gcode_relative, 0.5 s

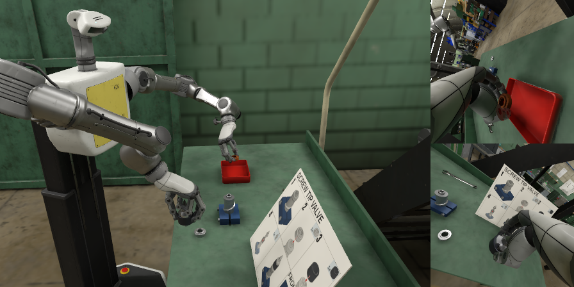R 526 -263 184, 1 0 -100, 97 24 1, 35, tips 14 25 134, 26 77 135, 8 76 135, -11 46 60. L 487 327 89, 46 -6 -88, 12 99 0, 32, tips 14 -26 134, 26 -74 135, 6 -74 135, -11 -47 60. Base. Camera 915 -1043 784, -32 86 -40, 94 34 -2

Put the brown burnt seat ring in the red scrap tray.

T1 G91 G1 X0.1 Y0.0 Z0.0 A0.0 B0.0 C0.0 S20.3
T2 G91 G1 X4.0 Y-1.3 Z-52.2 A1.8 B11.2 C-0.4 S17.1
